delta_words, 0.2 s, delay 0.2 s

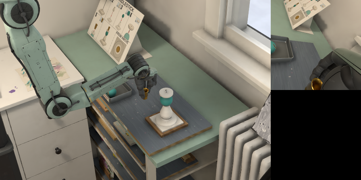R -18 1218 1543, 1 100 0, 30 0 95, 23, tips 20 34 148, 31 76 150, 8 76 150, -13 49 72. Camera 1356, -3 62 79, 100 5 0

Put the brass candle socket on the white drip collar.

R right 9 up 84 near 7 ccw 17 tipleft 1 close 15t501514496i499494498m500493497r500502496
